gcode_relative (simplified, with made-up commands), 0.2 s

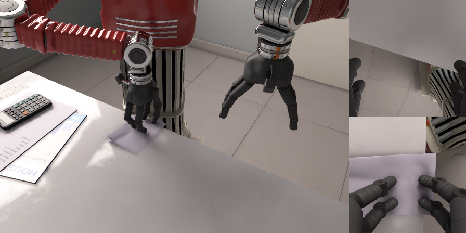R 412 33 16, 1 0 -100, -89 46 0, 30, tips 18 -23 147, 18 23 147, -18 24 147, -18 -23 147. L 560 320 190, 0 0 -100, -16 -99 0, 126, tips 18 74 147, 18 -74 147, -18 -74 147, -18 74 147. Camera 1118 184 620, -77 -7 -63, -9 100 1

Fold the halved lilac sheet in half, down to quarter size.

T1 G91 G1 X-10.8 Y5.6 Z0.1 A0.0 B0.1 C0.4 S32.4
